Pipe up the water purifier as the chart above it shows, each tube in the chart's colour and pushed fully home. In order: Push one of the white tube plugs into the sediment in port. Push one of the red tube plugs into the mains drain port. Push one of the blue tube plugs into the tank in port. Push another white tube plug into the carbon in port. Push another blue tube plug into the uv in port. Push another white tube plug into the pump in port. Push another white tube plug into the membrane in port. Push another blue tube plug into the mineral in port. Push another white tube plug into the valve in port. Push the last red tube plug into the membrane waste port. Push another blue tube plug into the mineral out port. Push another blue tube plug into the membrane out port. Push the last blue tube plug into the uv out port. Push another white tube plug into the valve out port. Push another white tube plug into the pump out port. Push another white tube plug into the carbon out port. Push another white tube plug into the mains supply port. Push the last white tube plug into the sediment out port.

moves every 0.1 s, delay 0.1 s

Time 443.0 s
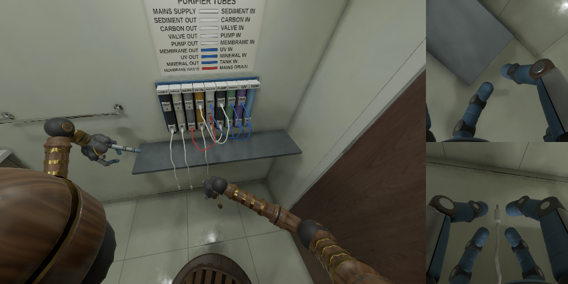C544 R497728369485590542414468539044t500468679i531500679m500532679r468500679e595660282 L367655379522594528506527404024t500522679i646500658m500478679r354500657e364647274 E515544

R495509512
R494511516t500503500i498500500m500498500r502500500
R494510516500500500500t500502499i497500499m500497499r503500499
R495509514t500508497i488500495m500488495r512500495
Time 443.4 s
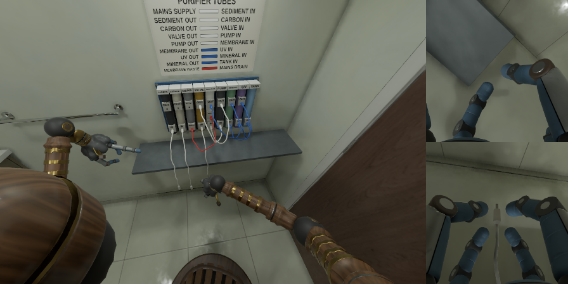C544 R495732375485590541414468539043t500469679i531500679m500531679r468500679e591659286 L367655379521594528506527404024t500522679i646500658m500478679r354500657e364647274 E515544

R496507513t500501500i500499500m500499500r501500500
R497505511t500505498i493500497m500492497r508500497
R498504508t500498502i504500503m500503503r497500503
R498503505t500501499i498500499m500498499r502500499
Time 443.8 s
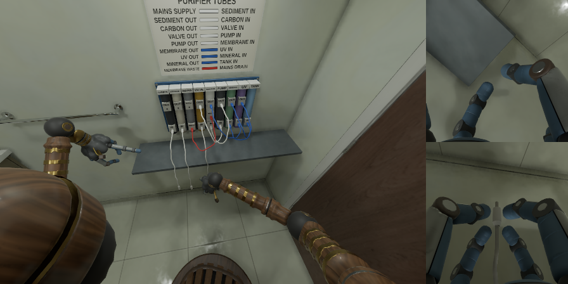C544 R493736381485590541414468539032t500474677i525500676m500525677r475500677e586657290 L367655379521594528506527404024t500522679i646500658m500478679r354500657e364647274 E515544

R499500503500500500500t500507497i490500495m500490495r510500495
R500499500499500500500t500502501i499500501m500498501r502500501
R501499499i502500504m500502504r498500504
R501499499498500499500t500499503i503500504m500503504r497500504
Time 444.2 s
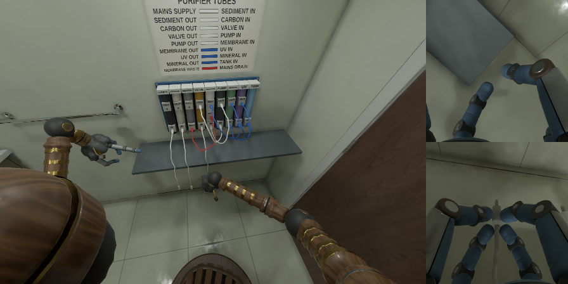C544 R492737382485590540413469539021t500478676i519500675m500519675r481500675e585657291 L367655379522594528506527404024t500522679i646500658m500478679r354500657e364647274 E515544

R501499499497500499500t500503501i498500501m500498501r502500501
R500499500496500499500t500505500i496500500m500495500r505500500
R500499501495500498500t500505500i496500500m500495500r505500500
R500498501494500498500t500505500i495500500m500495500r505500500
